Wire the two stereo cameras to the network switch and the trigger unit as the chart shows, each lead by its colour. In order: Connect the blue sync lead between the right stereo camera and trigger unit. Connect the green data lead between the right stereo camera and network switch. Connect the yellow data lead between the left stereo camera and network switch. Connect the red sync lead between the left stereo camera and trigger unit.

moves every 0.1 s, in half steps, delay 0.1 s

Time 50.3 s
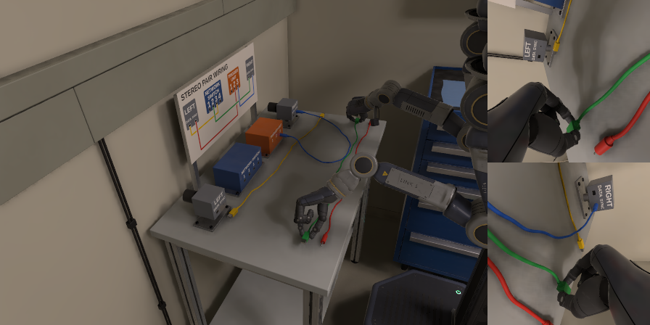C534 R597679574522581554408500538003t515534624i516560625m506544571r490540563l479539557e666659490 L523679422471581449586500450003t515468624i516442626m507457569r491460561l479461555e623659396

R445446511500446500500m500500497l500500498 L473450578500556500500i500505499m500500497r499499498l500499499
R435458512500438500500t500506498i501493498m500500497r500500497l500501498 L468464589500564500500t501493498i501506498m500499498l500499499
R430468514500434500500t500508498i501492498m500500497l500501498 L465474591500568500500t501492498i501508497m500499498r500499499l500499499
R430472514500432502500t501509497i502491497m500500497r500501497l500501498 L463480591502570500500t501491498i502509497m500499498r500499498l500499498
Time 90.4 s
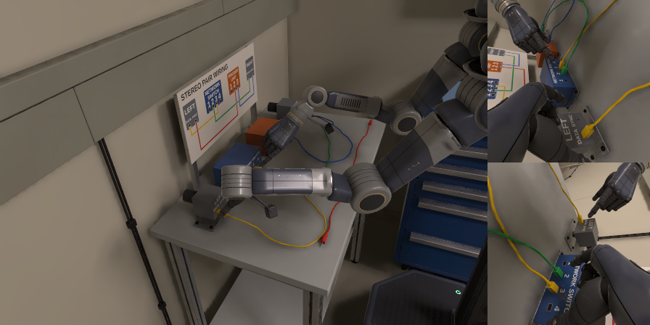C534 R511667500453582533442499419048t515504623i515592625m507543574r490541565l479539559e621650505 L475664435447583520463498407053t515501624i515408624m506457574r490460566l479461560e561642409

R602502572508538501500t500511484i500489485 L538502498497450510500t500487487i501514483
R604502574508540501500t501511487i501489486 L539502496497448510500t501488484i501511487
R603504576508538501500t501513492i501489490 L537504495497446512500t501490488i501510494
R603504578508538501500t501510497i502490496 L536506497497446512500t501487494i501510499
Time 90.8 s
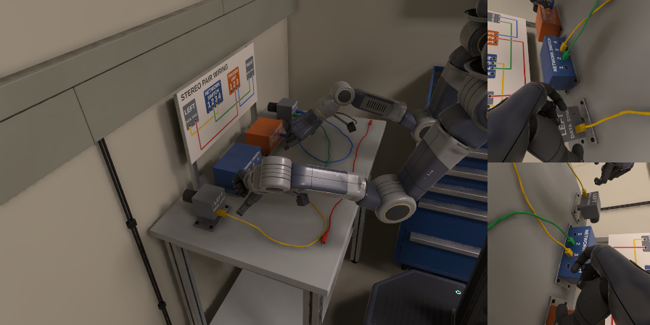C534 R531667515462579548423502436029t516517608i516578610m507543574r490541565l479539559e640658502 L482665434439579498497495400031t516486610i516424608m506457574r490460566l479461560e581654412

R603504578510540501500t501505499i501494499 L538506498497446512500i501505500
R603504576510540501500t500501500i501495500 L541504496497446512500t500496499i500504500
R603504578508540501500t500499500i500497500 L543504494495446512500
R603504578508538501500 L547506492495446510500t500501500
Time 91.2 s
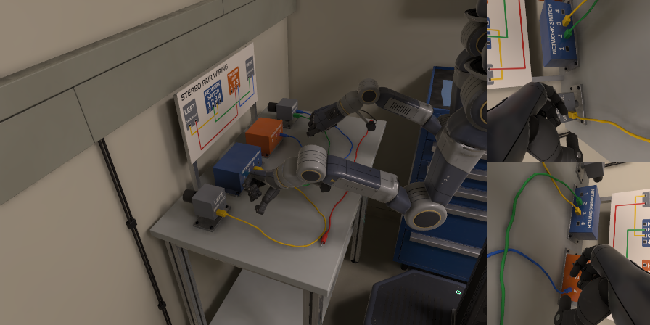C534 R555668533477576562408504462018t517524606i517569608m507543574r490541565l479539559e659660497 L490666431439573470539494408017t516476607i517432608m506457574r490460566l479461560e599659410

R603504578510538501500t500502500 L557510489497446510500t501498500
R601504576510540501500t500503499i501496499m500500499l500501500 L570510484497448512500
R601504576508540501500t500503500i500499500m499500500l500501501 L582510478497456510500t500498499i500503499
R601504578508538503500t500502499i500497499l501500500 L591514474497466508500t500499500i500500499
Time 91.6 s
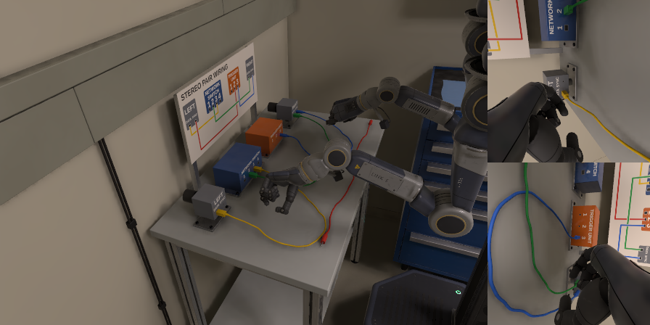C534 R578669550496571570401504491014t517525606i518566607m506543574r490541565l478539559e673659491 L505668428450567446571497430015t517475607i517432608m506457574r490460566l479461560e613660403

R601508578510538501500t500501501i499502501m500500501l501500500 L595524473498474504500t500499500
R599514576510540501500 L593532473498476504500i500499500
R594530571508538501500 L583538476498478504500
R583542562508534501500 L568540478500480502500
